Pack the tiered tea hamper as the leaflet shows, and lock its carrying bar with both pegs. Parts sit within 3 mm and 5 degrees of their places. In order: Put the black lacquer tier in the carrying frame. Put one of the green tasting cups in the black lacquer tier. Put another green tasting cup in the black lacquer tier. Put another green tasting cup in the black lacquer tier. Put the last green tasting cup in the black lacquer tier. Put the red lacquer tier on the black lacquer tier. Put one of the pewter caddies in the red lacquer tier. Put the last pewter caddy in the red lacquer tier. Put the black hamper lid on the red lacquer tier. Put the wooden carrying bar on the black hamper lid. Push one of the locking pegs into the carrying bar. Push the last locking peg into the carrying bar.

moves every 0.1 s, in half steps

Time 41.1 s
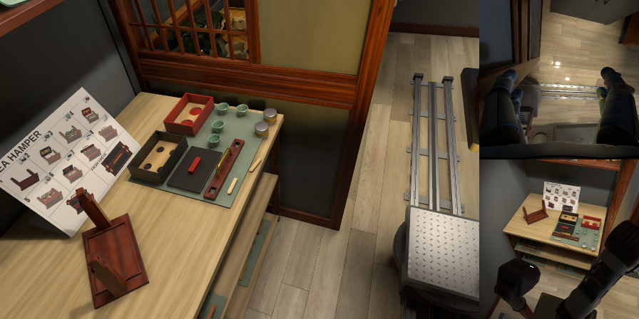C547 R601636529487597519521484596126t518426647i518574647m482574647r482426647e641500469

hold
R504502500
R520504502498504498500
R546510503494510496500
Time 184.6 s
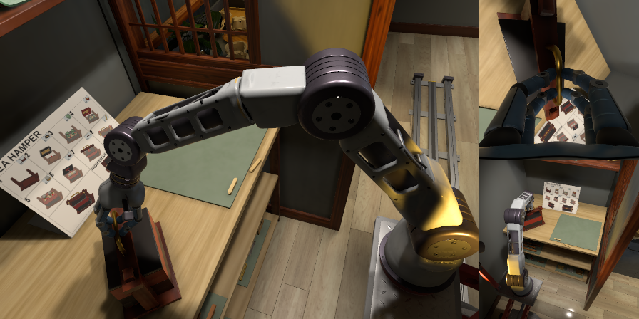C547 R410660352459589483418455464004t519490647i518510646m482510646r482490646e527577352

R502516500
R500504500
hold
hold
R500500500502500500500
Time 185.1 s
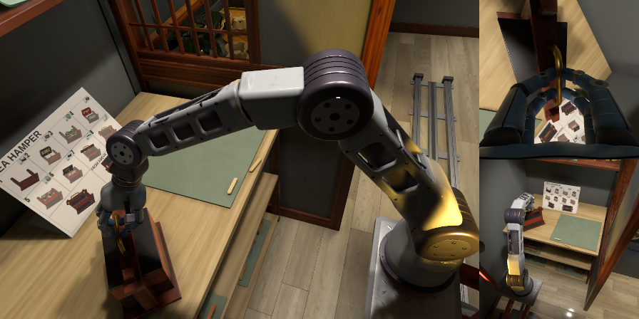C547 R410661352458589483418455465004t519490647i518510646m482510646r482490646e527577352

hold
hold
Rt500512495i500482492m500483492r500517492
Rt500504499i500494498m500494498r500506498
Rt500499500i500501500m500501500r500499500
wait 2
Rt500499500i500500499m500500499r500500499
Rt500497500i500502500m500503500r500497500
Rt500492499i500507500m500507500r500493500
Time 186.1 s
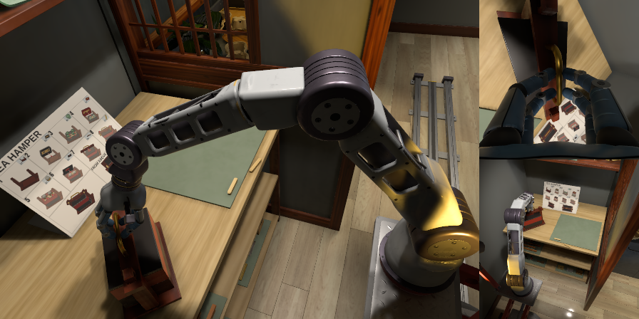C547 R410661352459589484418455464010t519487647i518513646m482513646r482487646e527577352

Rt500494499i500507500m500507500r500492500
Ri500504500m500504500r500496500
R502496500
R512476506
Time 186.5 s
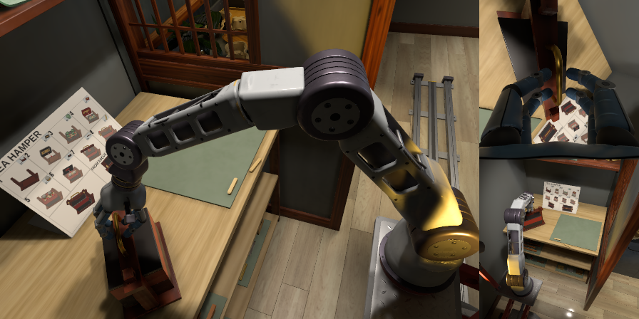C547 R411661352459590484418455464021t519481646i518519646m482519646r482481646e527577352

R524460513498500498500
R541468533492504494500
R553492551486510492500
R559516567482514488500
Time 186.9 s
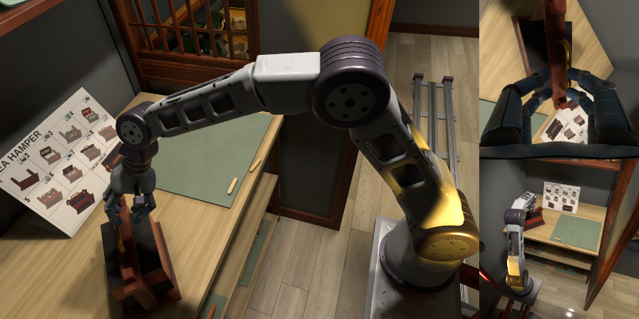C547 R419655359461590480415456470021t519481646i518519647m482519646r482481646e533572355

R562536571478516486500
R560548575476516485500
R562546573476516485500
R560548573476516485500
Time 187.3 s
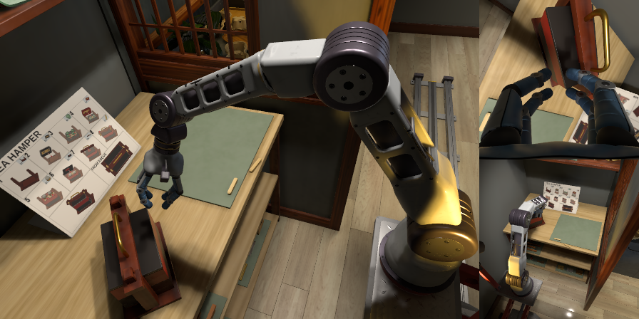C547 R432664374467589469408462488021t519481646i518519647m482519646r482481646e536572364

R560546573476516487500
R560548575476516485500
R560546575478518484500
R560548573478516484500
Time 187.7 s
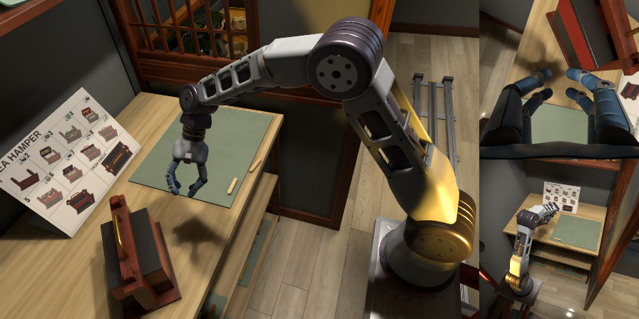C547 R445674390472586457404472506021t519481646i518519647m482519646r482481646e536575376

R562546571476516485500
R560548573476516485500
R562546573476516485500
R562546573476516487500
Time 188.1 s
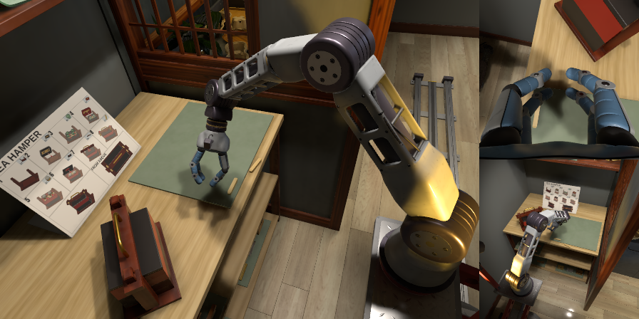C547 R459684405475579445404485522021t519481646i518519646m482519646r482481646e536582390

R560548573478516486500
R556550569480516486500
R551550563482514486500
R535548541488508490500
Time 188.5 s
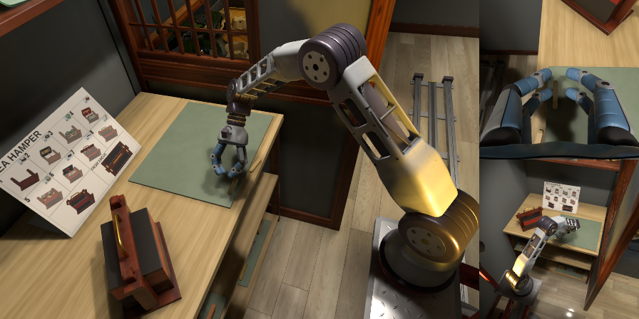C547 R471694420475572435406499535021t519481646i518519646m482519646r482481646e537591405

R516542520494504496500
R506524506
hold
hold
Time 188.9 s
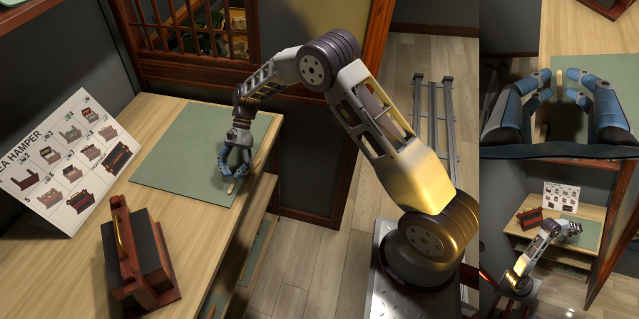C547 R474700423475571434407502536021t519481646i518519646m482519646r482481646e537595408

R500500500
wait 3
R498518500
R498534500
R500536500498502500500
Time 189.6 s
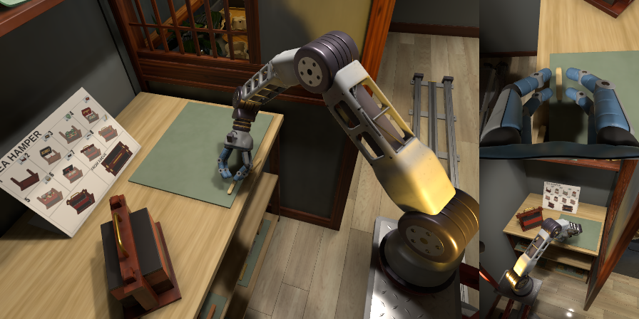C547 R473704423475571434407502536021t519481646i518519646m482519646r482481646e535597409

R502526500
hold
R500504500
hold
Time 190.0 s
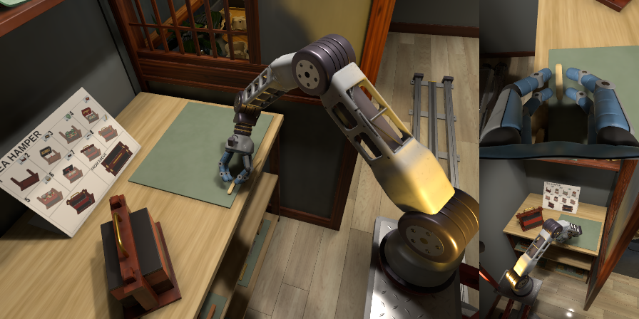C547 R474707423475570433407502537021t519481646i518519646m482519646r482481646e535599411

hold
Rt500489500i500510500m500493500r500508500
hold
Ri500509500
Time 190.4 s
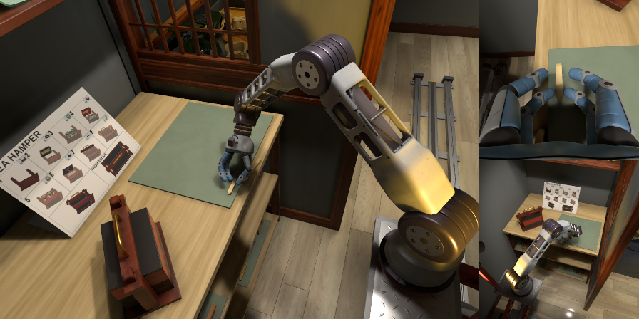C547 R474707423475570434407502537036t519473646i518525647m482514647r482486646e535599411

Rr500503500
Rm500496500r500503500
Rm500495499r500504500
Rm500493499r500505500
Rm500492498r500506499
Rm500492497r500507498
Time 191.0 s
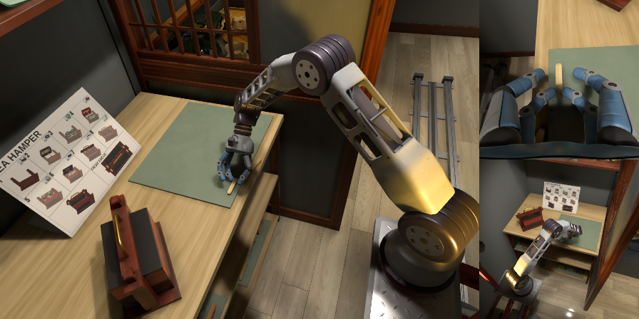C547 R474707423475570434407502537043t519471646i518529647m482512648r482488648e535599411

Rm500492496r500508496
hold
hold
R498474500
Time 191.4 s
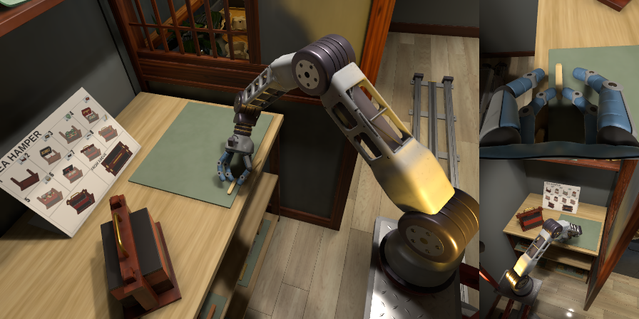C547 R474707423475570433407502537043t519471646i518529647m482512647r482488647e535599411

R494450498500502500500
R476434483500510500500
R455434467500520498500
R441436457500526500500
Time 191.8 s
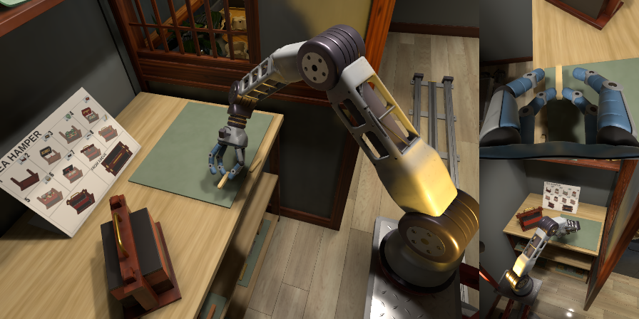C547 R466693418469571437411502546043t519470646i518529647m482512647r482488647e537591404

R433446451500530500500
R429448450500532500500
R429448450500534502500
R431450450500534502500
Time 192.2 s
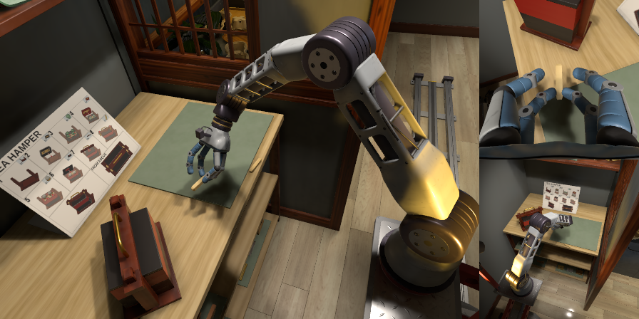C547 R451682407454571446425502566043t519470646i518529647m482512647r482488647e537582392

R429450450500532500500
R429450450500532500500
R429448450500534502500
R431448450500532502500
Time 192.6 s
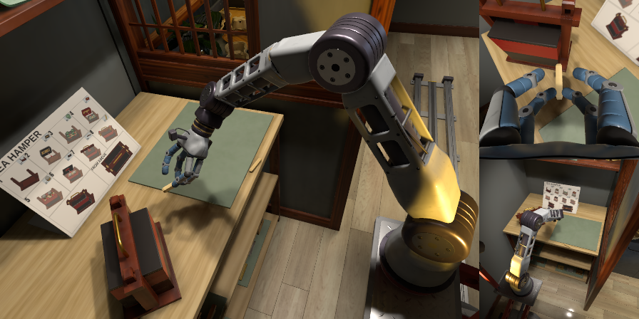C547 R435671397443571459444502583043t519470646i518529647m482512647r482488647e538576380

R429452450500532500500
R429460452500528500500
R433472455500524502500
R445496467502514502500
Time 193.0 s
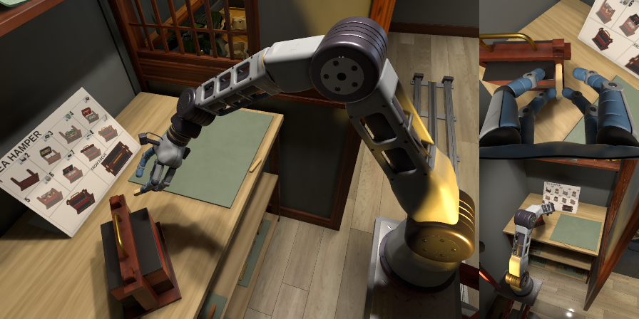C547 R420663387436571471461502592043t519470646i518529647m482512647r482488647e536574371

R460512479
R478512490500502500500
hold
R500500500
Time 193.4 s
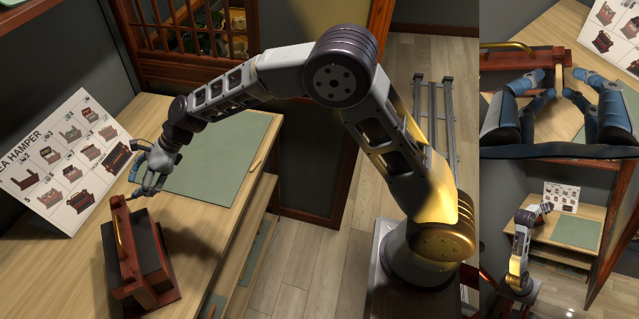C547 R416665385436571472462502592043t519470646i518529647m482512647r482488647e533575370

hold
hold
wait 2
R490502498498498500500
R480504494496496498500
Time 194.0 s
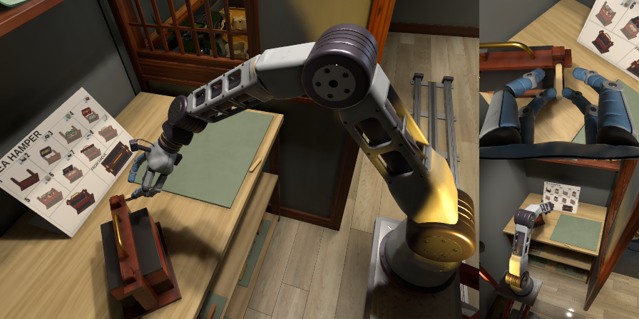C547 R414666385436571471461502592043t519470646i518529647m482512647r482488647e531577370

R478506492
R480500490
R478500490
R476500491
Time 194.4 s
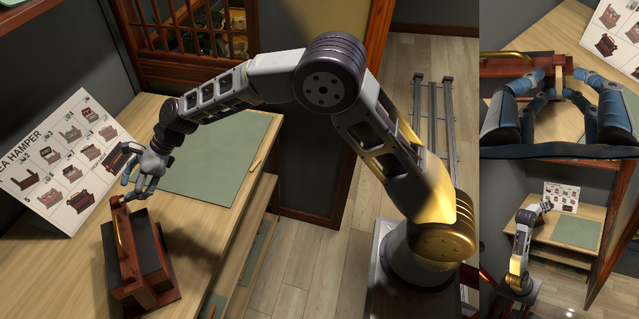C547 R410666383437571470460503592043t519470646i518529647m482512647r482488647e529579370

R472500489
R470500487
R470502487
R472500489
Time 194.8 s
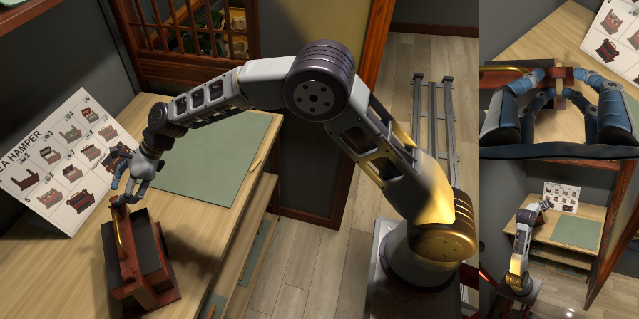C547 R404666380437571470460504592043t519470646i518529647m482512647r482488647e524582369

R482500492
hold
hold
hold
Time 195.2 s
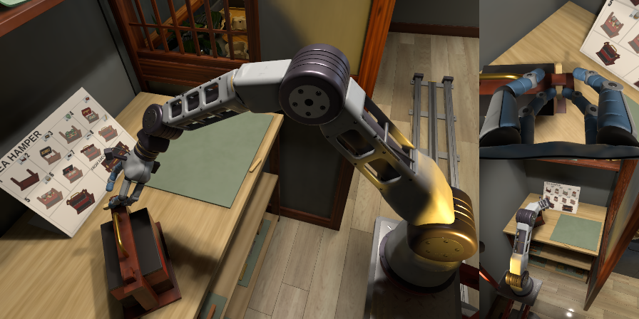C547 R402666379437571470460503592043t519470646i518529647m482512647r482488647e523583369

Rm500507499r500493499
hold
Rm500506499r500494499
Rm500509500r500491500
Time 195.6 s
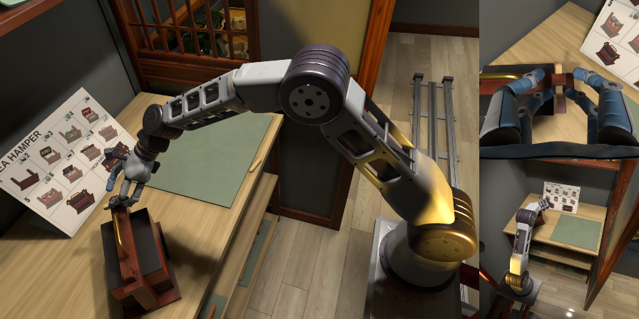C547 R402666379437571470460503592043t519470646i518529647m482517646r482482646e523583369

Rm500508501
Rm500506501r500495501
hold
hold
hold
